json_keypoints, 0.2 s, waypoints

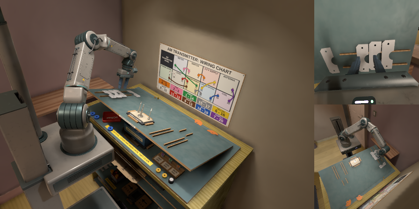R 511 297 1000, -32 -4 -95, -94 -5 32, 37. Base. Camera -188 -739 1700, 59 59 -56, 73 -68 7
{"arm": {"points": [549.4, 301.4, 1113.5, 537.5, 298.4, 990.8, 483.8, 295.4, 1009.2]}, "base": [0.0, 0.0, 0.000]}

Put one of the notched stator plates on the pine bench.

{"arm": {"points": [554.8, 316.8, 1085.0, 542.8, 316.7, 962.3, 489.0, 316.3, 980.7]}, "base": [-0.1, 0.0, 0.000]}
